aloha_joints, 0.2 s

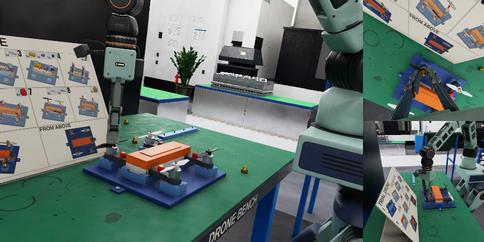R joints -48 37 -18 94 14 51 -18, 460 305 90, -1 0 -100, 68 -73 0, 23. Torso joints 345. Base. Camera -10 855 287, 47 -86 -21, -85 -50 13
[-0.839, 0.652, -0.308, 1.642, 0.238, 0.891, -0.306, 0.17, 0.345, 0.000, 0.000, 0.000]

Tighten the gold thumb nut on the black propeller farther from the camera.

[-0.751, 0.640, -0.189, 1.644, 0.152, 0.879, -0.750, 0.17, 0.346, 0.000, 0.000, 0.000]
